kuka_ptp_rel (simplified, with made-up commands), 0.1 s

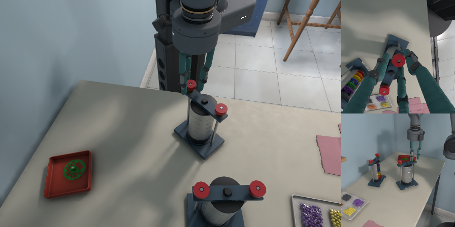R joints 52 -12 1 128 -17 60 -129, 344 -278 225, -1 -1 -100, -96 28 0, 41. Torso joints 796. Base. Camera 668 -539 657, -50 30 -81, 54 84 -2

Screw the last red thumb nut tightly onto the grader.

PTP_REL {A1 1.52, A2 -2.77, A3 0.84, A4 -0.92, A5 -0.44, A6 0.61, A7 -10.22}
